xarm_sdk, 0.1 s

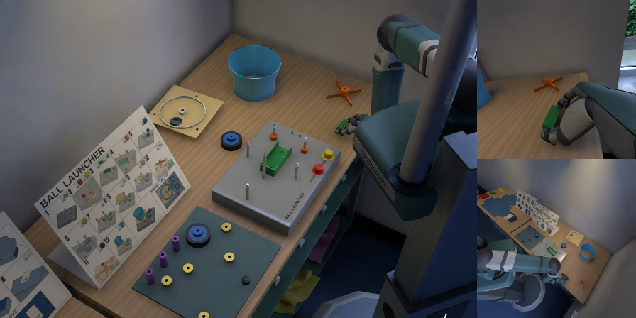R 527 -44 860, 66 44 -61, 55 -83 0, 27, tips 15 17 125, 15 73 125, 7 45 63. Base. Camera -683 785 2249, 63 -24 -74, -35 -94 0
arm.set_servo_cartesian([526.7, -43.7, 860.2, -179.9, -52.6, 33.6])
arm.set_gripper_position(237)
arm.move_thumb(14.9, 17.3, 124.5)
arm.move_index(15.0, 73.5, 125.1)
arm.move_middle(6.5, 44.7, 62.9)
base.move(0.0, 0.0, 0.0)

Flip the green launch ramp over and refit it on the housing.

arm.set_servo_cartesian([522.9, -45.5, 858.1, -179.9, -52.6, 33.1])
arm.set_gripper_position(104)
arm.move_thumb(15.2, 27.7, 122.5)
arm.move_index(16.0, 64.1, 123.4)
